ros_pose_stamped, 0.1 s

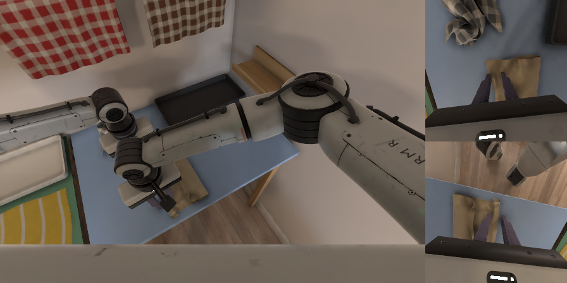R 306 142 18, 0 1 -100, -55 83 1, 30. L 440 227 17, 1 1 -100, 60 -80 0, 29. Base. Head 0 56. Camera 141 0 573, 56 0 -83, 0 -100 0
right_pose: {position: {x: 0.3055, y: 0.1416, z: 0.0182}, orientation: {x: -0.289, y: 0.957, z: 0.004, w: 0.002}}
right_gripper: {position: 0.0301}
left_pose: {position: {x: 0.4400, y: 0.2274, z: 0.0171}, orientation: {x: -0.949, y: -0.316, z: -0.008, w: 0.004}}
left_gripper: {position: 0.0295}
base: {forward: 0.0000, left: 0.0000, turn_left: 0.000}
head: {pan: 0.000, tilt: 0.976}

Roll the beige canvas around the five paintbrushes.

right_pose: {position: {x: 0.3055, y: 0.1418, z: 0.0181}, orientation: {x: -0.289, y: 0.957, z: 0.004, w: 0.002}}
right_gripper: {position: 0.0271}
left_pose: {position: {x: 0.4399, y: 0.2276, z: 0.0172}, orientation: {x: -0.949, y: -0.316, z: -0.008, w: 0.004}}
base: {forward: -0.0002, left: 0.0000, turn_left: 0.000}
